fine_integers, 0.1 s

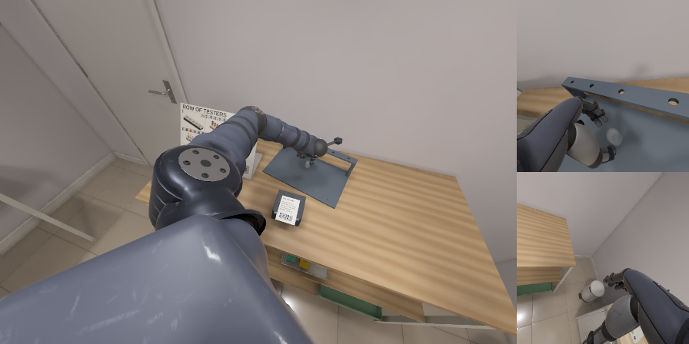R 351 -437 526, 0 0 -100, 100 0 0, 96, tips 15 -12 123, 21 106 124, 4 106 125, -13 107 122, -28 104 102. L 599 504 64, 20 -4 -98, -19 -98 0, 40, tips 15 -19 125, 24 -74 125, 6 -74 126, -10 -40 66, -21 -39 59. Base. Head 63 51. Camera 85 68 725, 29 56 -77, 89 -46 0
35137,-43680,52557,-22209,-22216,-7,9600,1492,-1204,12306,2112,10565,12424,394,10633,12532,-1255,10669,12163,-2816,10436,10223,59886,50394,6386,30875,-3002,3260,4014,1545,-1910,12455,2386,-7419,12520,632,-7430,12555,-1010,-4028,6575,-2118,-3936,5928,0,0,0,10936,8856

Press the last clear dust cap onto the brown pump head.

35150,-43709,52537,-22205,-22214,-5,9600,1492,-1200,12307,2112,10562,12425,393,10631,12533,-1256,10666,12164,-2816,10434,10224,59929,50419,5982,30882,-2984,3281,3972,1552,-1911,12457,2429,-7463,12519,627,-7477,12552,-1017,-4033,6550,-2083,-3932,5929,8,24,1,10915,8854
